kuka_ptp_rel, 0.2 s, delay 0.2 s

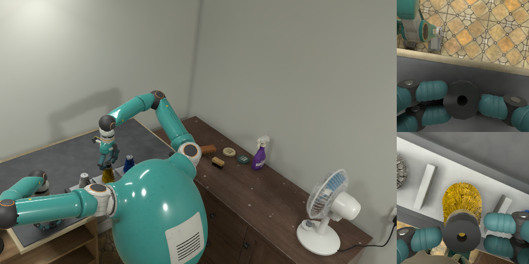R joints 131 40 -75 114 -65 86 -13, 318 32 144, 0 0 -100, 43 -90 0, 35, tips 0 -27 129, 12 26 130, -12 26 131. L joints 102 113 -92 139 -71 82 139, 240 350 12, -30 -4 -95, -10 100 -1, 23, tips 0 21 129, 12 -21 130, -12 -17 129. Torso joints 431. Base. Camera -915 769 1323, 57 -61 -56, -67 -73 11

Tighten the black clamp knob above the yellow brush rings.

R: PTP_REL {A1 -2.10, A2 -0.69, A3 2.29, A4 -0.05, A5 -1.22, A6 2.02, A7 -23.90}
R: GRIP(35.0)
L: PTP_REL {A1 -0.04, A2 -0.11, A3 -0.04, A4 -0.08, A5 -0.03, A6 -0.03, A7 0.01}
L: GRIP(7.8)
